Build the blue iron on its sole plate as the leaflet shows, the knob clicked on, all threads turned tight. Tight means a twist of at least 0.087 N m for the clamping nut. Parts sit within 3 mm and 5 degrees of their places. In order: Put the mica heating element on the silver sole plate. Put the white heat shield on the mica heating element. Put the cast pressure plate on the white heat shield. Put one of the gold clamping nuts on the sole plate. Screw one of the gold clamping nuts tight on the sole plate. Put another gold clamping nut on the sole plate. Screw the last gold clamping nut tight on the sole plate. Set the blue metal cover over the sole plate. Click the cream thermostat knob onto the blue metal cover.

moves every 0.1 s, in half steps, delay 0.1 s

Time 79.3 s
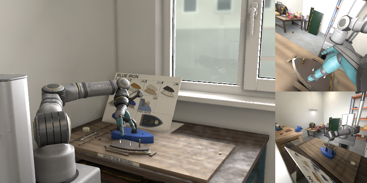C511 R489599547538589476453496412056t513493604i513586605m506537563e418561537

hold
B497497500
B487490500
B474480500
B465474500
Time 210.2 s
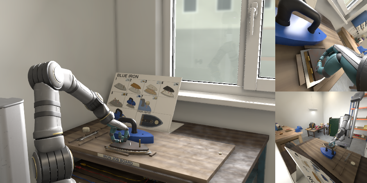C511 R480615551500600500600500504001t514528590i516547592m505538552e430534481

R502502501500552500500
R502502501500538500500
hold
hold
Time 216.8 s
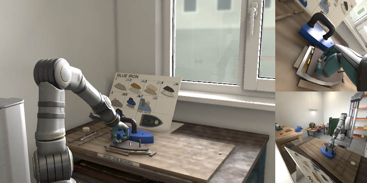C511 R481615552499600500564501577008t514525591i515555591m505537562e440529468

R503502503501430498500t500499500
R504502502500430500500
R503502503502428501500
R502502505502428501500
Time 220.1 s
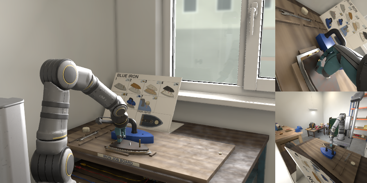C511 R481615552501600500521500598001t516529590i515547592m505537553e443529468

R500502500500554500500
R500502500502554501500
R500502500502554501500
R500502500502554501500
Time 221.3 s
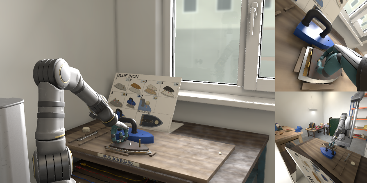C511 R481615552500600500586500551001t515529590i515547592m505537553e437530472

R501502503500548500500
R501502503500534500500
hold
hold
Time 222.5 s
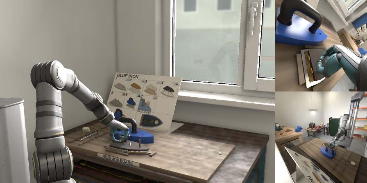C511 R481615552500600500600500508001t514528590i515547592m505537553e432534481

R502502501500556500500e476526546
R502502501500556500500
R502502501500554500500
R502502501500554500500
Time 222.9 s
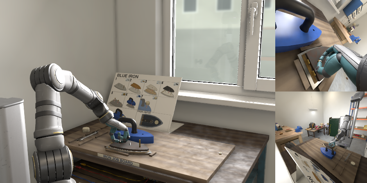C511 R480615551500600500598500479001t514528590i515547592m505537553e429537488

R502502501500554500500
R502502501500556500500
R502502501500556500500
R502502501500556500500
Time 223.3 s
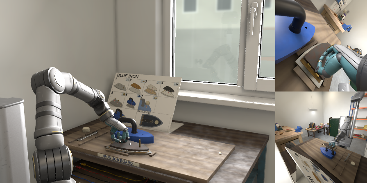C511 R480615551500600500589500454001t513528590i515547592m505537553e428542494

R502502501500556500500
R502502501500554500500
R502502501500554500500
R502502501500552500500
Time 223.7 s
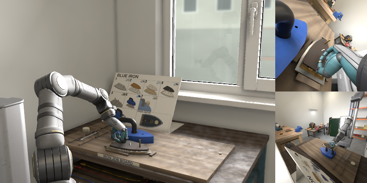C511 R480615551500600500572500431001t511528590i516546591m505537553e429546500

R502502501500540500500
hold
hold
hold
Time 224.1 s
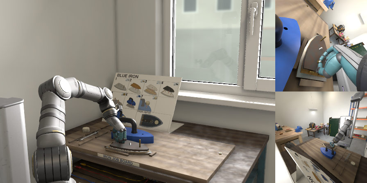C511 R480615551500600500558500418001t511528590i516546591m505537553e430549503

Rt507517491m500501499
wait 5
R502500501500500500500
hold
hold
Rt508517490i504486490
hold
hold
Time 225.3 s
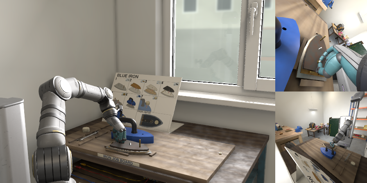C511 R480615551500600500557500418001t512528590i516546591m505538552e430549503

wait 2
Rt505513494i502490494
Rt502504498i501497498
Rt500499500i500501500
Rt500498500
Rt500497500i499502500
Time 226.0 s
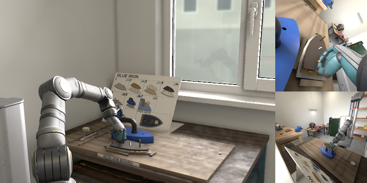C511 R480615551500600500557500418002t512527590i516546591m505538552e430549503

Rt500497500i499503500
Rt500495500i499507500m500499502
Rt501497500m500499506
Rt502500500m500499507
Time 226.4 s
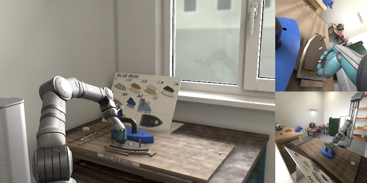C511 R480615551500600500557500418009t512523590i515552591m505537555e430549503

Rm500499506
Rm500500504
Rm500500503
hold
hold
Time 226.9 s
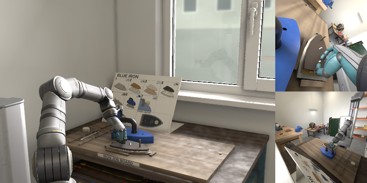C511 R480615551500600500557500418008t514524590i515554591m505536562e430549503

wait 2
R504500502
R506502502500494500500
R506502502500462500500
R506502502500424500500
R504500502500394500500i500501501
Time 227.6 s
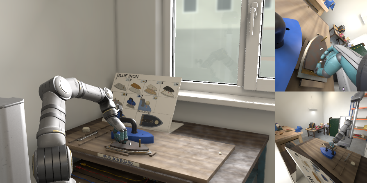C511 R481615552500600500568500427008t514524590i515554591m505536562e429547501

R504500502500376500500
R502500501500370500500
R499500502500374500500
R499502502500404500500
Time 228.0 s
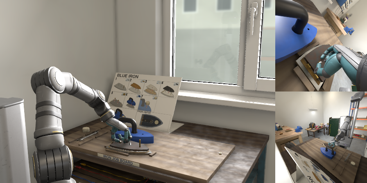C511 R481615552500600500599500483009t514524590i515554592m505536562e429537487

Rt501500500
R499502502
hold
hold
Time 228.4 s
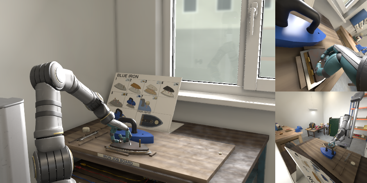C511 R481615552500600500600500508009t515524590i515555591m505536562e431534481

hold
Rt500503500i500497500
Rt500505500i501495500
R503500499
Rt499498500i500496500
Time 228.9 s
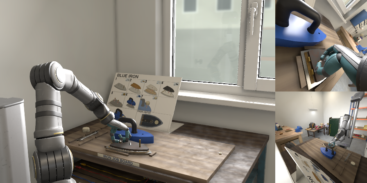C511 R481615552500600500600500508004t515527591i516551591m505536562e431534481

R503498499i500496500
Ri500496500
Rt500499500i500496500
Ri500496500
Rt501503499i501498499
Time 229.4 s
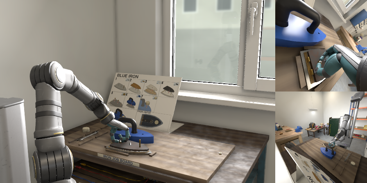C511 R481615552500600500600500508004t514525590i516545592m505536562e431534481

Rt501510496i502493495m500500498
Rt502515493i503487491m500500497
Rt502516492i503486490
Rt502517491i502484489m500500497
Rt503518491
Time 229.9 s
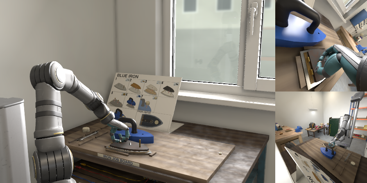C511 R481615552500600500600500508001t514527590i516545591m506536559e431534481

Rm500500497
Rt503518490
hold
Rm500500498
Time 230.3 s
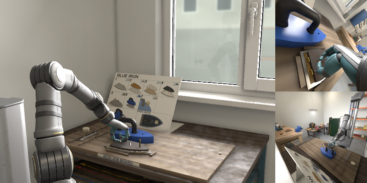C511 R481615552500600500600500508001t514527591i516545592m506537556e431534481

R502502501500502500500
R500502500500514500500
R500502500500528500500m500501498
R500502500500540500500
R500502500500546500500
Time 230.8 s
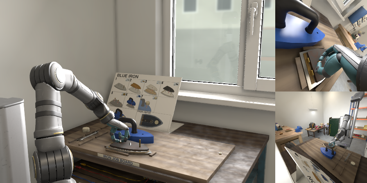C511 R481615552500600500600500497001t514527591i516545592m506537553e430535483

R501502498500550500500
R501502498499550502500
R501502498499550502500
R501502498500550500500
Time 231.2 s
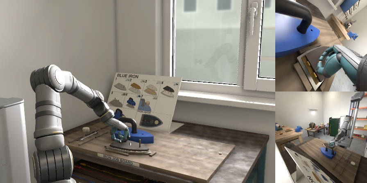C511 R481615552500600500596500472001t513528591i516545592m506538553e429538489

R498502499500550500500
R498502499500550500500
R498502499500550500500
R500502500500550500500
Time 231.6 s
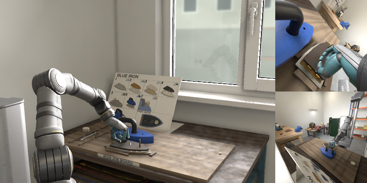C511 R481615552500600500586500449001t512528591i516545592m506538553e428542495

R500502500500552500500
R498502499500548500500
R498504499499536502500
hold
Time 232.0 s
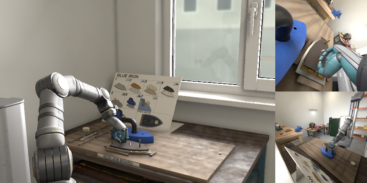C511 R481615552500600500571500429001t511528591i516546592m506538553e429546500

hold
R498504499500504500500
Rt507517489
hold
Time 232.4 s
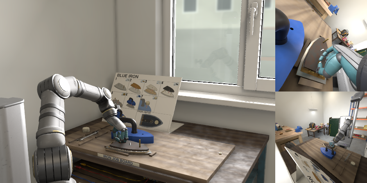C511 R481615552500600500568500426001t511528591i516545592m506538553e429547501

hold
hold
hold
Rt508518490
hold
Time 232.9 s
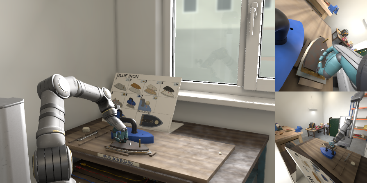C511 R481615552500600500568500426001t511527590i516545592m506538553e429547501

hold
R500500500
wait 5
Rt509518489i503484488
hold
Rt506513493i502488492
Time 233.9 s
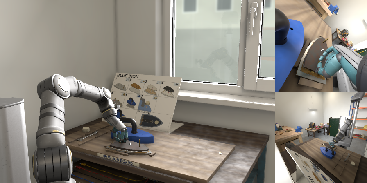C511 R481615552500600500568500426002t513527591i516546592m506538553e429547501

Rt500504498i500496498
Rt497500500i500501500
R501500498t498499500
Rt498498500i500502500
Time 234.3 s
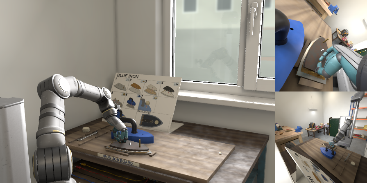C511 R481615552500600500568500426003t512527590i516546592m506538553e429547501

Rt499497500i500503500
Rt500494500i500508500m500500502
Rt502497500i499507499m500500505
Rt503500500m500499506
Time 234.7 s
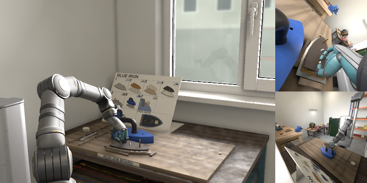C511 R481615552500600500568500426010t512522590i516553592m506537555e429547501

Rt502502500m500499506
Rt501502500m500500504
Rt501501500m500500503
hold
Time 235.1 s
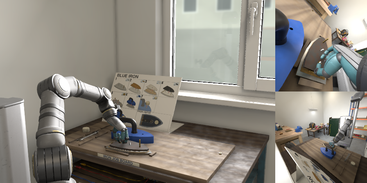C511 R481615552500600500567500426009t514524590i515555591m506536562e429547501

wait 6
R500502500
R498502499500494500500
R500504500500462500500
R502502501500424500500
R502500501500392500500
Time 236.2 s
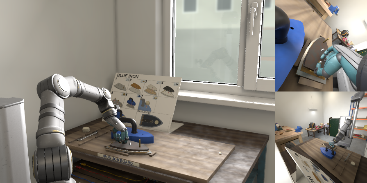C511 R481615552500600500573500432009t515524590i515555591m506536562e428545498

R502500501500376500500
R501500503500370500500
R499500502500374500500
R499500502500406500500
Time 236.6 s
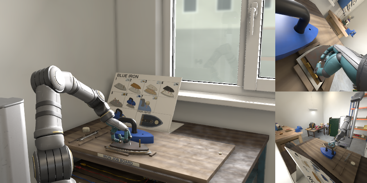C511 R481615552500600500599500488009t515524590i515555591m506536562e430535484

R497500501500442500500
hold
hold
R502500501
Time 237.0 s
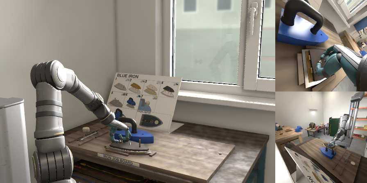C511 R481615552500600500598500521009t515524590i515555591m506536562e433532478

hold
Rt500502500i500498500
Rt500504500i500495500
Rt500504500
R503500499t500503500i501495500
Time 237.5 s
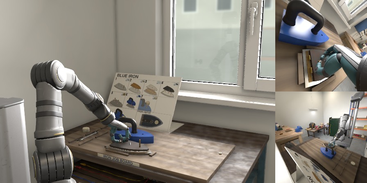C511 R481615552500600500598500522004t515527591i515551591m506536562e433532478

Rt500498500i501495500
Ri501495500
Ri500495500
Rt500500499i499500500
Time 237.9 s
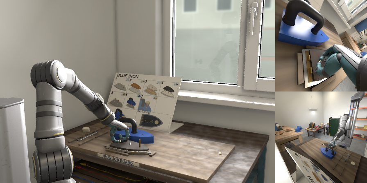C511 R481615552500600500598500521004t515525591i516546592m506536562e433532478

Rt501507497i501495497m500500499
R500500500t501514493i502489492m500500497
Rt502517491i504485489
Ri503485489m500500497
Rt502517491i503483488m500500497
Rt502516492i503485489
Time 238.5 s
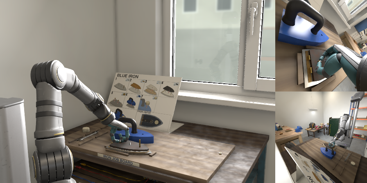C511 R481615552500600500598500522002t515527590i516546592m506537558e433532478

Rt502517491i504483488m500500497
Rt502516492i503485489
R502500501500504500500t501511495i502488493m500500498
R500502500500514500500t501509496i502490494m500500498
R500502500500528500500t501508496i502491494
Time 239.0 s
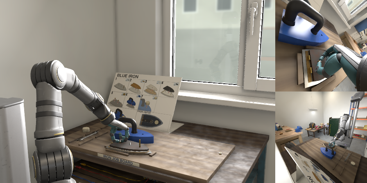C511 R481615552500600500598500521002t515527590i516546592m506537555e433532478

R500502500500538500500m500501498
R501502498500540500500t502510495i503490493
R500502500500532500500t502512495i502488492
Rt503514494i503487491
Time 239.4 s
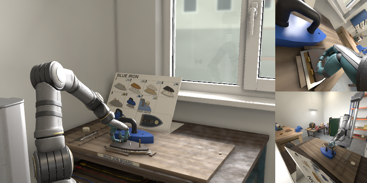C511 R481615552500600500600500503002t514527590i515546592m506538553e431534482

Rt503515492i503485489
Rt503517491i503484488
Ri504483487
hold
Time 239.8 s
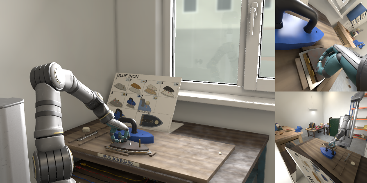C511 R481615552500600500600500497002t513527590i516546592m506538553e430535483

R500502500500502500500t504517490
R500500500500514500500
R500500500500526500500
R500500500500538500500
R500502500500542500500
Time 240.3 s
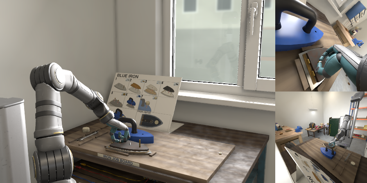C511 R481615552500600500599500489002t513527590i516546592m506538553e430536485

R500502500500532500500
hold
hold
hold
